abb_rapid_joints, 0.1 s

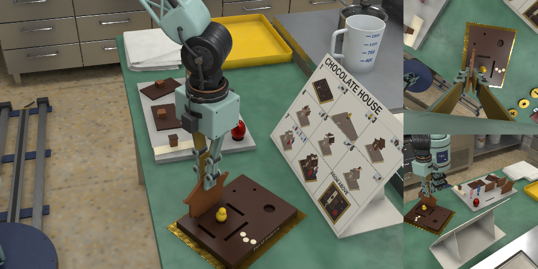R joints 31 43 98 -1 39 -62, 715 -423 129, 0 -1 -100, 52 -85 1, 7. Torso joints 149. Camera 512 -1253 909, 18 78 -61, 97 -23 0
MoveAbsJ [31.5,42.6,98.5,-0.7,38.6,-62.2], vmax, fine, tool0;
g_MoveTo 6.8;
Set_torso [149.2];

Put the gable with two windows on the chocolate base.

MoveAbsJ [31.5,42.9,98.7,-0.7,38.1,-62.1], vmax, fine, tool0;
g_MoveTo 4.7;
